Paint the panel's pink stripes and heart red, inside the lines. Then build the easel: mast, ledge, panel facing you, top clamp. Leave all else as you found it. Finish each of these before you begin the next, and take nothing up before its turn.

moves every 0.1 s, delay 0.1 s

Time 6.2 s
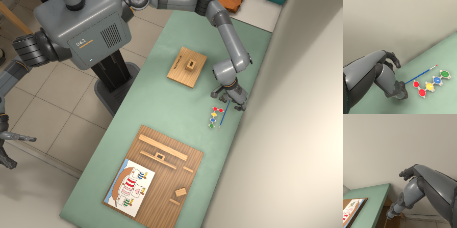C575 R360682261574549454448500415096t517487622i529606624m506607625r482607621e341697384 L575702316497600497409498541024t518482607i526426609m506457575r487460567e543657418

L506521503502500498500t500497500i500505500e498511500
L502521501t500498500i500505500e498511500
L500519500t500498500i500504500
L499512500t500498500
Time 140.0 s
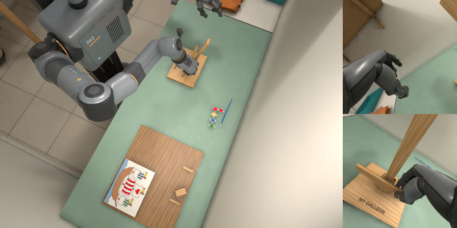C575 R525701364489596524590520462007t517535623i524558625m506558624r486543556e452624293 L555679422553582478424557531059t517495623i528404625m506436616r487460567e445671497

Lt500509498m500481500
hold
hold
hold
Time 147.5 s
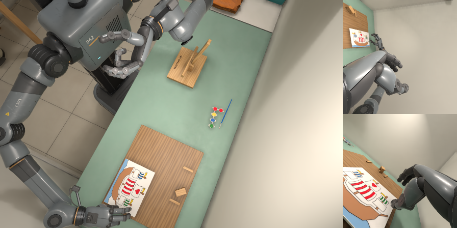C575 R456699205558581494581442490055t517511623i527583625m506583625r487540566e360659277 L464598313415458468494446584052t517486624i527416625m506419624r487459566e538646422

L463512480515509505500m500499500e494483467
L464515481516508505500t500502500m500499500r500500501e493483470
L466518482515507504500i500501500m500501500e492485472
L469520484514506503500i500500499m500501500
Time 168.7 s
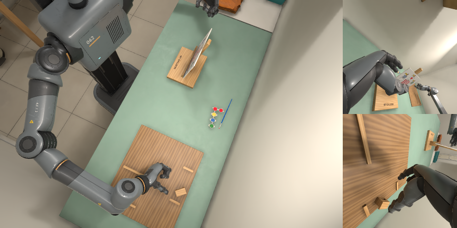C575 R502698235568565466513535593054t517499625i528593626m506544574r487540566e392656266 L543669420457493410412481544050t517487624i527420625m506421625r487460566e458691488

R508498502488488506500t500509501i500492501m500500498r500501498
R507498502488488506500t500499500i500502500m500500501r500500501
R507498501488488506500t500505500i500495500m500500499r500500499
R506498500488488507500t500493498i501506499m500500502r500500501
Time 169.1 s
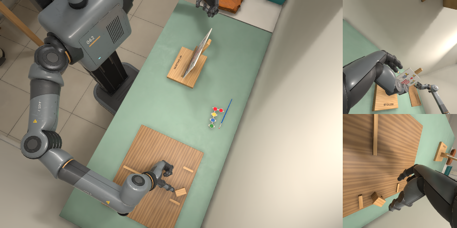C575 R506697236569564466493552585047t517503626i527589627m506544573r487541565e398653266 L543669420457493410412481544050t517487624i527420625m506421625r487460566e458691488

R505499500487488508500t500497498i500503499m500500501
R505499500487489508500t500496499i500502499m500500501
R505499500488489508500t500507501i499491500m500500498r500500498
R504500500488489508500t500501500i500501500m500500499r500500501
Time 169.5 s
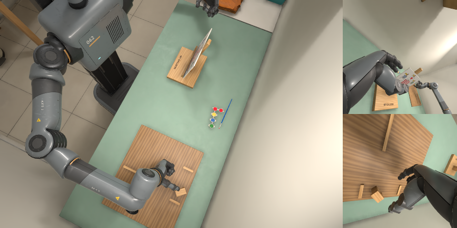C575 R508697236568565466473566570054t517498624i528593625m506544575r487541566e405650266 L543669420457493410412481544050t517487624i527420625m506421625r487460566e458691488

R504500500488490509500t500508500i500494500m500500498r500500499
R503500499488490510500t500497499i501504499m500500501r500500501
R503500499488490510500t500499500i500498500
R503501500488491510500t500497499i501504499
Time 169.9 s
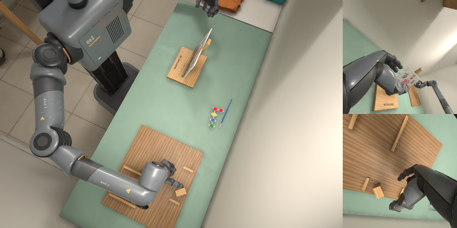C575 R510697235565567465454572552046t517504624i527588625m506544573r487541566e411647266 L543669420457493410412481544050t517487624i527420625m506421625r487460566e458691488

R502501499488492510500i500501500
R502502500488491511500
R502502500488492512500t500501500
R502501500489493512500
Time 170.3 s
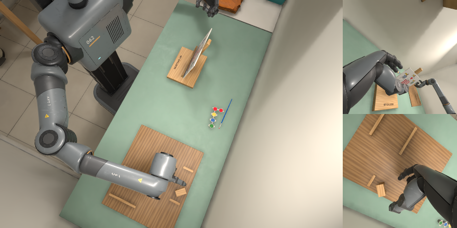C575 R510698235560570461437571531050t517501623i528591625m506544575r487541566e416644267 L543669420457493410412481544050t517487624i527420625m506421625r487460566e458691488

R501501500489493513500t500502500i500499500
R501501500489493513500t500505500i500495500m500500499r500500499
R501500500488494513500t500501500i500498500m500500501r500500501
R501499501489495513500t500505500i500495500m500500499r500499500
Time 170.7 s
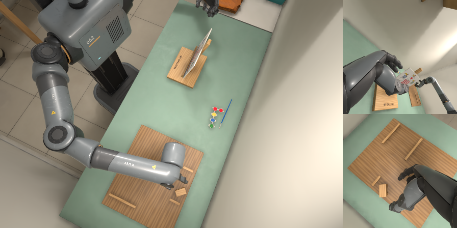C575 R511699235551573455422562511047t517503624i527589625m506544574r487541566e424641270 L543669420457493410412481544050t517487624i527420625m506421625r487460566e458691488

R501499502489495514500t500499500i500501500m500500501r500500501
R502498502489495514500
R502498503489495514500t500499500i500501500
R501497503489496514500
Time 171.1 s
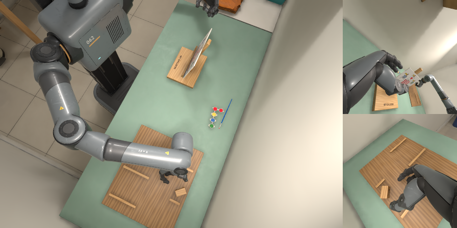C575 R511699235540574446411545495045t517505624i527588625m506544575r487540567e432639273 L543669420457493410412481544050t517487624i527420625m506421625r487460566e458691488

R502496503489496515500t500499500i500501500
R502496504490496515500t500504500i500496500m500500499r500500499
R502498502491497513500t500502500i500498500m500500499r500499500
R503506494493498509500t500505500i500494500r500500499
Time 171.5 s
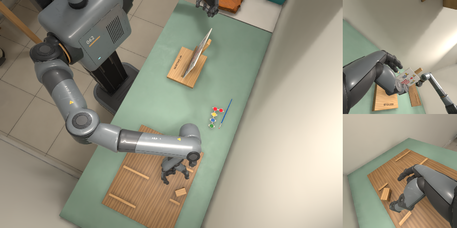C575 R511697236528572437404523483045t517505624i527588625m506544575r487540567e440638278 L543669420457493410412481544050t517487624i527420625m506421625r487460566e458691488

R505513487495498506500t501516500i499485499m500500497r500500497
R505515485t500503500i500498500m500500501r500501500
R503513488t500509499i499492499m500500499r500500499
R501507493t499494500i500507500m500500502r500500502
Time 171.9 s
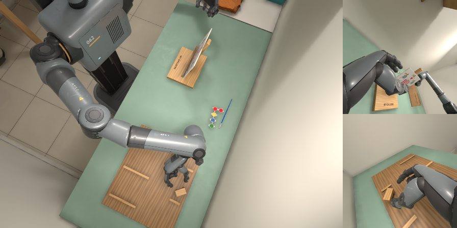C575 R513702232523570432403511479028t517516624i526576625m506544573r487540565e446642282 L544669420457493410412481544050t517487624i527420625m506421625r487460566e458691488

hold
hold
R500500501
R501502500
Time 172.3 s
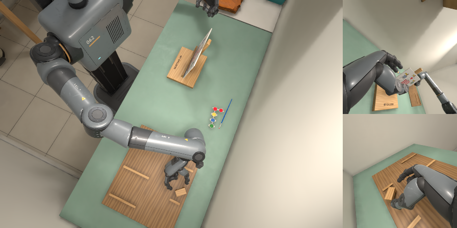C575 R513704230523570432403512479036t516511624i527582625m506544575r487540567e447643283 L543669420457493410412481544050t517487624i527420625m506421625r487460566e458691488

R502509496501501501500 L500500500
R503516492
R504518490
R504515490500500500500
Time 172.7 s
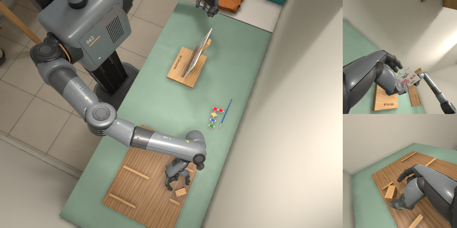C575 R514707229522571432403511480037t516510624i527583625m506544575r487540567e449646285 L543669420457493410412481544050t517487624i527420625m506421625r487460566e458691488

R503510491
R502507493
R502504496
hold
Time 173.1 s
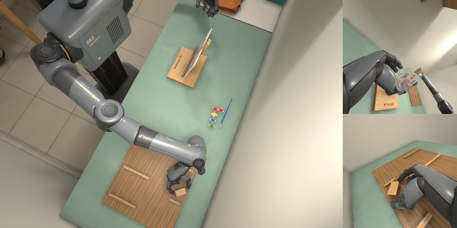C575 R516713225522571433403511480037t516510624i527583625m506544575r487540567e453651290 L543669420457493410412481544050t517487624i527420625m506421625r487460566e458691488

hold
Rt501505500i500496500
Rt500506500i499495500
Ri499495500
Rt500503500i500495500
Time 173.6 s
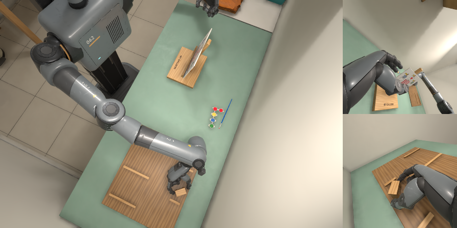C575 R516713224522571433403511480032t517513624i527580625m506544575r487540567e453652290 L543669420457493410412481544050t517487624i527420625m506421625r487460566e458691488

Rt500502500i499495500
Rt500503500
Rt500504500i499495500
Rt500500499i500499500
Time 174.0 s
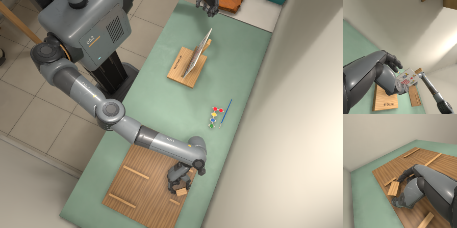C575 R516713224522571433403511480027t517516624i526575625m506544575r487540567e453651290 L543669420457493410412481544050t517487624i527420625m506421625r487460566e458691488

Rt501514497i499486497m500500498r500500499
Rt503527493i498474492m500500497r500500497
R499499500t504536489i497466487
R499493500m500500497r500500497
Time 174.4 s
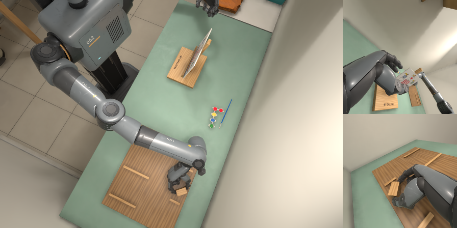C575 R516713224522571433403511480023t516519623i526572625m506544573r487540566e453651290 L544669420457493410412481544050t517487624i527420625m506421625r487460566e458691488

R500487500t506536489i497466486m500500497r500500497
R500481500i497466486m500500497r500500497
R500478500t509536489m500500497r500500497
R500481500
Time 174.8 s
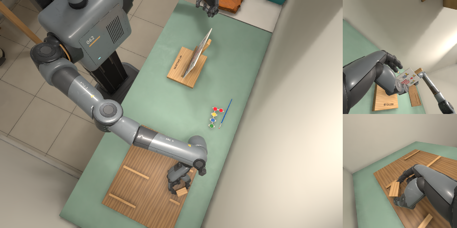C575 R516708224522571433403511480022t512520623i526572625m506544570r487541562e452648288 L544669420457493410412481544050t517487624i527420625m506421625r487460566e458691488

R499486500m500500497r500501497
hold
R500498500t510536489i497465486m500500497r500501498
hold
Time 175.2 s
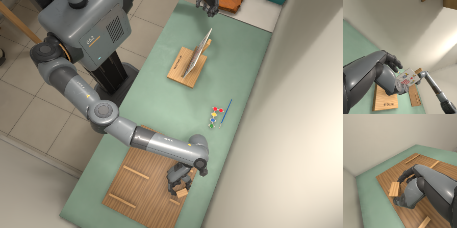C575 R515702224522571433403511480022t513520623i526572625m506544566r487541558e450645287 L543669420457493410412481544050t517487624i527420625m506421625r487460566e458691488

Rt510536488m500501498r500501499
R500498500
R502490503501500498500
R506484507503500495500
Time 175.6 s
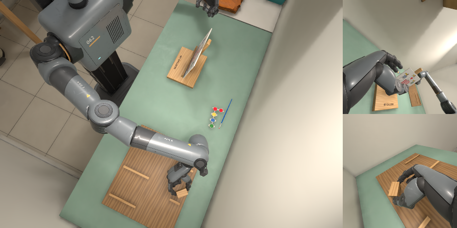C575 R516702224522571433403511480023t515520623i526572625m506545564r487542557e451644287 L544669420457493410412481544050t517487624i527420625m506421625r487460566e458691488

R511489513506499490500
R515497518508499486500
R517500521508499484500
R517501521508498483500
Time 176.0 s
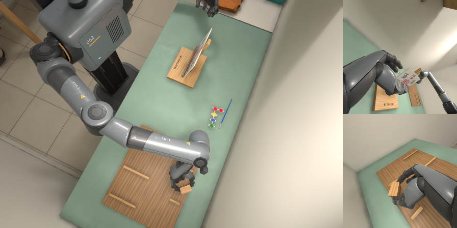C575 R520697230532572438405526481023t515520623i526572625m506545564r486542557e447641284 L543669420457493410412481544050t517487624i527420625m506421625r487460566e458691488

R517501521509498483500
R517500521509499483500
R517499522509499484500
R517498523509500484500
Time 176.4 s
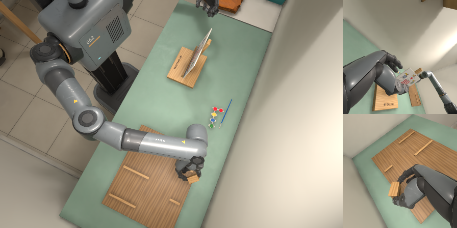C575 R529697240551568448416551484023t515520623i526572625m506545564r486542557e442640280 L543669420457493410412481544050t517487624i527420625m506421625r487460566e458691488

R517498524510500484500
R516497524510501484500
R516496524511502485500
R516495524511502485500
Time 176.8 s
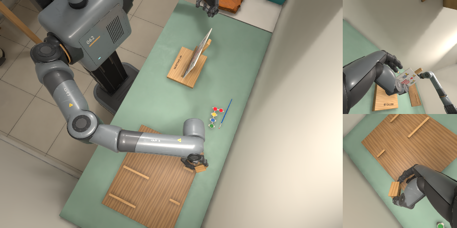C575 R536696251566561457430571494023t515520623i526572625m506545564r486542557e439641277 L544669420457493410412481544050t517487624i527420625m506421625r487460566e458691488

R516494525511502485500
R515494525510502485500
R516493526511503485500
R516491527511503485500
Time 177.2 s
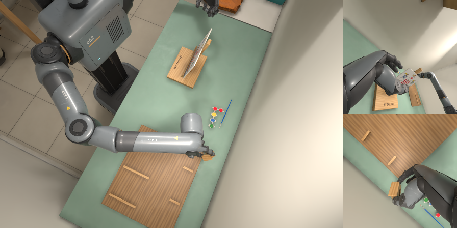C575 R544693262577552463448585509023t515520623i526572625m506545564r486542557e436644275 L544669420457493410412481544050t517487624i527420625m506421625r487460566e458691488

R516490529511504485500
R517489530511505486500t509536488i497465485
R517488530511505486500
R516486531511505486500
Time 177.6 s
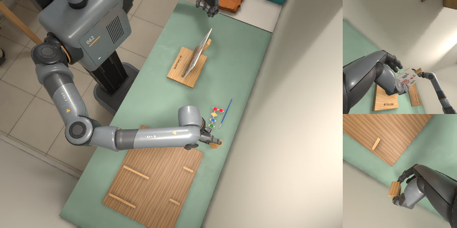C575 R551688274585540465468591527023t515520623i526572625m506545564r486542557e435647275 L543669420457493410412481544050t517487624i527420625m506421625r487460566e458691488

R515485531511505486500
R515484532510506486500
R514484530509506488500
R512484527508505490500
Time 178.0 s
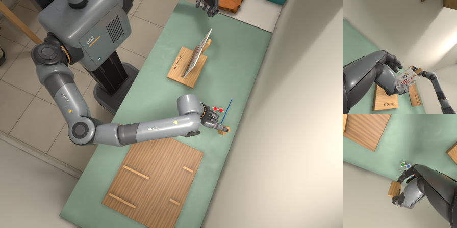C575 R558681288589528463490589544023t517519623i526572625m506545564r486542557e437649276 L543669420457493410412481544050t517487624i527420625m506421625r487460566e458691488

R510486523507504492500
R509487522507504492500
R510483527509505491500
R511478534510507490500
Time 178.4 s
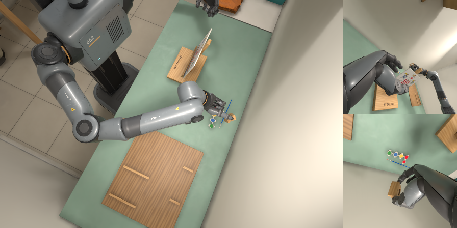C575 R562674298589520459505584554023t517519623i526572625m506545564r486542557e440649278 L543669420457493410412481544050t517487624i527420625m506421625r487460566e458691488

R511475540511508490500
R510473543513509490500
R509472544514509491500
R507473542514509492500
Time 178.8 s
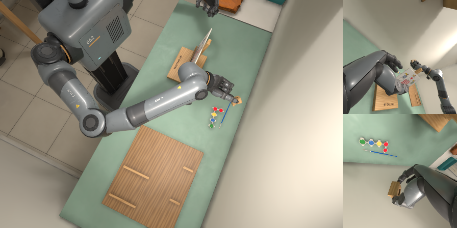C575 R567664314586515452524571566023t517519623i526572625m506545564r486542557e446647283 L544669420457493410412481544050t517487624i527420625m506421625r487460566e458691488

R503474540514508494500
R500477537514507496500
R498482529512505498500
R497487522511504500500
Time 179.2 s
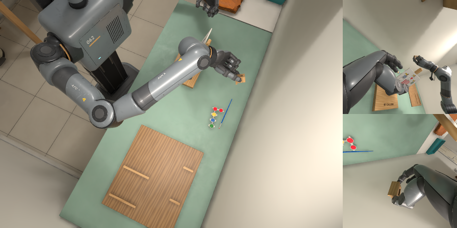C575 R568653332581519445538553575023t517519623i526572625m506545564r486542557e454644290 L544669420457493410412481544050t517487624i527420625m506421625r487460566e458691488

R495488521511504501500
R493487524513504502500e507492509
R491486525515505503500
R489487525517505504500
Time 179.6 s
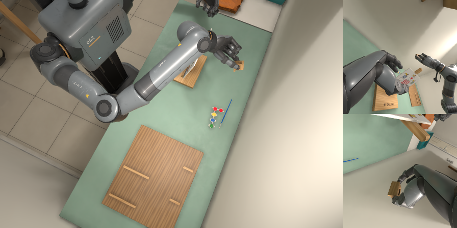C575 R566648342577531444543540581023t517519623i526572625m506545564r486542557e457642294 L544669420457493410412481544050t517487624i527420625m506421625r487460566e458691488

R487490523517504505500
R487490521517504506500
R487491519517504506500
R486492519517504506500
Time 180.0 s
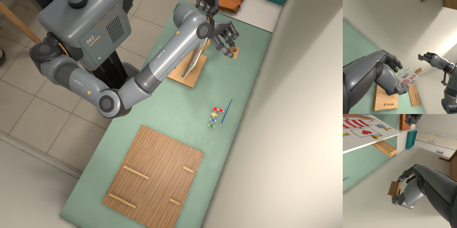C575 R560643352570550450546522586023t517519623i526572625m506545564r486542557e459641298 L544669420457493410412481544050t517487624i527420625m506421625r487460566e458691488

R486493517517505507500
R486493515516505507500
R485494514516505507500
R485495514516505508500
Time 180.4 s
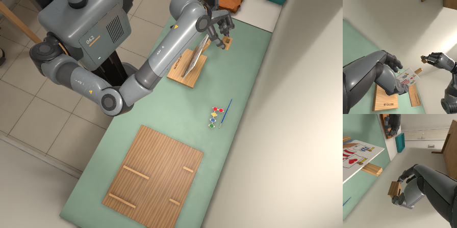C575 R554641360561568460550505586023t517519623i526572625m506545564r486542557e461641300 L544669420457493410412481544050t517487624i527420625m506421625r487460566e458691488

R485495513516505508500
R486498512516504507500
R488503510514504506500
R491510508510503505500
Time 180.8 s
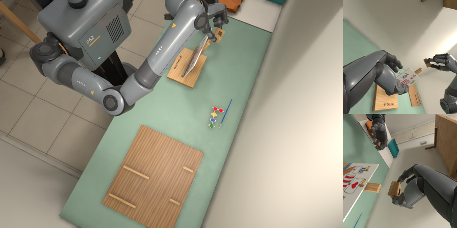C575 R547639366550583474557491582023t517519623i526572625m506545564r486542557e461644301 L544669420457493410412481544050t517487624i527420625m506421625r487460566e458691488

R495515505506502503500
R498516501
R500511499
hold
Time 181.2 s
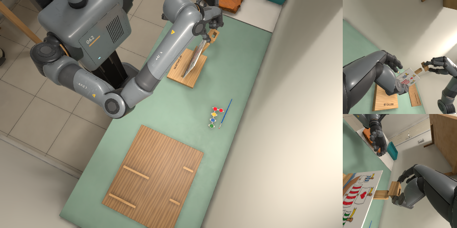C575 R544645369545587481560486579023t517519623i526572625m506545564r486542557e461649300 L544669420457493410412481544050t517487624i527420625m506421625r487460566e458691488

hold
R499500500499499500500
R498500498497496501500t506536488
R497500496496494501500
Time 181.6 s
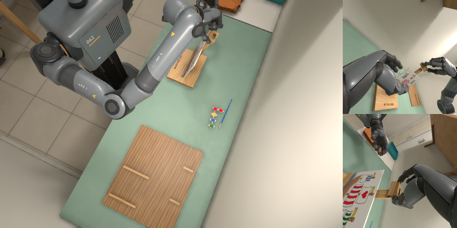C575 R544646369545587481559486579023t517519623i526572625m506545564r486542557e460649299 L544669420457493410412481544050t517487624i527420625m506421625r487460566e458691488

R496501495496494500500
R496503497496496500500
R497504499498498500500
R498505500499499500500
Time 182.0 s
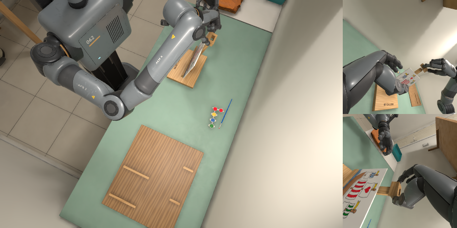C575 R542647367546586480553492584023t516519623i526572625m506545564r486542557e460649299 L543669420457493410412481544050t517487624i527420625m506421625r487460566e458691488

R498507500
R498506500
R499503500
hold
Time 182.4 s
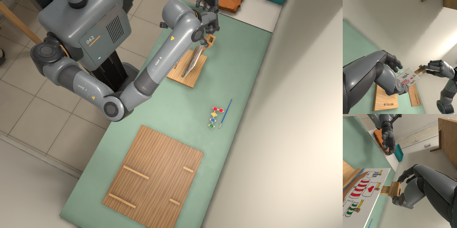C575 R542650367546586479552493585023t516519623i526572625m506545564r486542557e459651298 L544669420457493410412481544050t517487624i527420625m506421625r487460566e458691488

hold
R498510501
R495519502
R495518502
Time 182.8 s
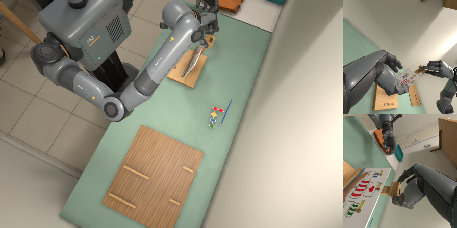C575 R541651367546586479552492585023t516519623i526572625m506545564r486542557e459652297 L543669420457493410412481544050t517487624i527420625m506421625r487460566e458691488

R497513502
R498510501
R498509501
hold
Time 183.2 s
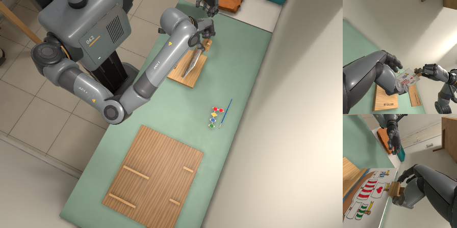C575 R540658368546586479552492585023t516519623i526572625m506545564r486542557e457656296 L544669420457493410412481544050t517487624i527420625m506421625r487460566e458691488

R499502500
hold
hold
Rt506528493i498473491
Rt502510499i499490498
